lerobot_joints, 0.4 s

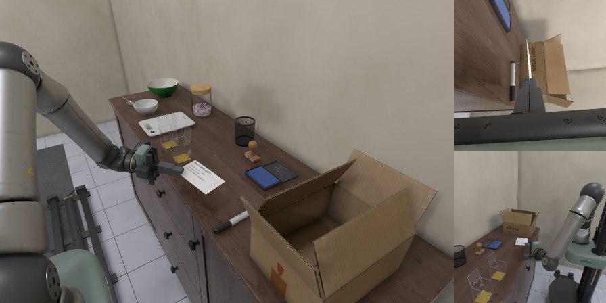R joints -80 50 -18 107 -61 81 66, 399 293 899, 71 -69 -11, 4 -13 99, 0. Torso joints 467. Camera 176 -334 1363, 45 73 -52, 85 -53 -1
{"j1.pos": -80.4, "j2.pos": 50.5, "j3.pos": -18.2, "j4.pos": 107.5, "j5.pos": -60.7, "j6.pos": 81.3, "j7.pos": 66.4, "grip.pos": 0, "t1.pos": 466.7}

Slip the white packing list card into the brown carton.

{"j1.pos": -79.8, "j2.pos": 48.6, "j3.pos": -18.6, "j4.pos": 108.7, "j5.pos": -60.9, "j6.pos": 80.4, "j7.pos": 66.6, "grip.pos": 0, "t1.pos": 466.9}
